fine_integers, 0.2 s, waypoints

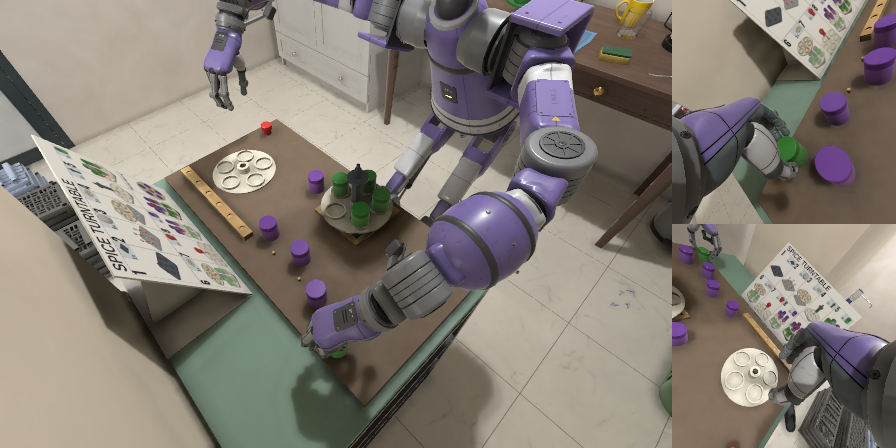R 522 -288 204, 0 0 -100, 93 37 0, 50, tips 15 14 125, 23 79 126, 7 79 126, -10 40 66. L 713 267 63, 0 0 -100, -82 58 0, 44, tips 15 -17 124, 24 -76 125, 7 -76 125, -10 -40 66. Base. Camera 845 431 652, -41 -47 -79, -73 68 -3
52243,-28756,20393,17655,25921,-25,4998,1507,1446,12462,2341,7944,12568,674,7943,12554,-986,4015,6551,71258,26728,6313,-14422,27905,-62,4438,1492,-1707,12427,2396,-7646,12522,664,-7643,12517,-985,-4016,6559,0,0,0

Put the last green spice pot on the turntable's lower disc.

52236,-28690,20384,17680,25927,11,5047,1508,1377,12462,2340,7914,12570,671,7901,12552,-991,4078,6509,71274,26704,6087,-14525,27854,-46,3718,1492,-2097,12427,2396,-7161,12521,664,-7159,12517,-988,-4058,6488,37,-35,-2
